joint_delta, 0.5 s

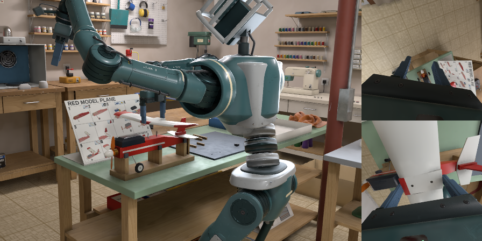R joints 98 19 -94 94 -82 89 82, 439 -26 212, -2 -1 -100, -12 -99 1, 99. L joints 114 60 -72 82 -95 113 -113, 485 413 465, 34 7 -94, 69 -70 20, 55. Torso joints 393. Base. Camera -538 1203 517, 55 -81 -19, -82 -57 2

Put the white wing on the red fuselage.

R472483480497470468548490 B500500500
